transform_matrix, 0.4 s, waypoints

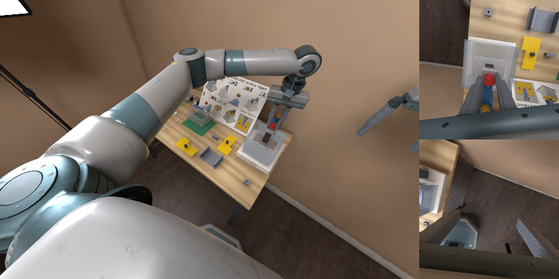R 648 -337 315, 0 0 -100, 0 -100 0, 128. L 639 -4 233, 0 0 -100, -9 100 0, 26. Base. Head 28 51. Camera 125 34 668, 55 30 -78, 47 -88 0
right matrix: 1.000 0.000 -0.003 0.648 0.000 -1.000 0.001 -0.337 -0.003 -0.001 -1.000 0.315; gripper: 0.128
left matrix: -0.996 -0.094 -0.001 0.639 -0.094 0.996 0.000 -0.004 0.001 0.000 -1.000 0.233; gripper: 0.026
base: 0.000 0.000 0.000
head: 0.492 0.887

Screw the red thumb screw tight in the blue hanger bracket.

right matrix: 1.000 0.000 0.000 0.648 0.000 -1.000 0.000 -0.337 0.000 0.000 -1.000 0.315
left matrix: -0.614 0.789 -0.002 0.639 0.789 0.614 0.002 -0.003 0.002 0.000 -1.000 0.232; gripper: 0.000
base: 0.000 -0.001 0.000
head: 0.486 0.883
